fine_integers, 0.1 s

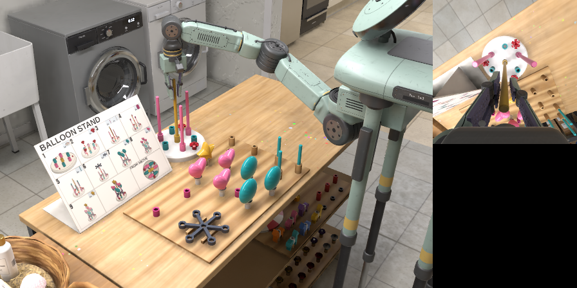R 827 153 238, 0 0 -100, -50 -86 0, 19. Base. Camera -307 1350 1068, 52 -66 -54, -79 -62 -1
82708,15320,23768,-30306,8164,-29,1894,0,0,0

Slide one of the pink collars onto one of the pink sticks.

82704,15310,23801,-30305,8158,-5,3564,4,4,0
